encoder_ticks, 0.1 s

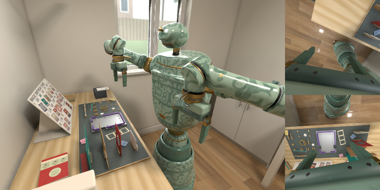R joints 127 43 -90 122 -102 117 -138, 370 -155 310, -1 0 -100, 1 100 0, 110. L joints 107 79 -77 135 153 -130 105, 336 320 250, -1 0 -100, -1 -100 0, 110. Torso joints 288. Base. Camera 702 566 555, -52 -76 -39, -83 56 1
3488,2539,1029,3442,891,3377,480,110,3262,2942,1175,3582,3791,569,3241,110,288,0,0,2048

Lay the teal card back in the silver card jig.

3488,2539,1029,3442,891,3377,480,110,3262,2942,1175,3582,3791,570,3241,110,288,16,22,2048
